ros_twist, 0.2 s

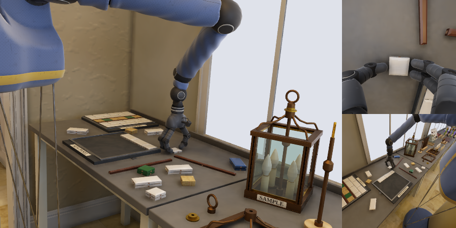R 691 -324 11, 0 0 -100, -96 27 0, 54, tips 0 -39 163, 15 38 165, -15 38 164. Base. Camera -726 -1179 553, 83 52 -22, 54 -84 6

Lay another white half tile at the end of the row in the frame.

twist: {linear: {x: 0.000, y: -0.001, z: -0.018}, angular: {x: 0.00, y: 0.00, z: 0.00}}
gripper: {position: 0.044}
thumb: {thumb_x: 0.000, thumb_y: 0.027, thumb_z: -0.024}
index: {index_x: 0.000, index_y: -0.024, index_z: -0.020}
middle: {middle_x: 0.000, middle_y: -0.026, middle_z: -0.024}
cmd_vel: {linear: {x: 0.000, y: 0.000}, angular: {z: 0.00}}
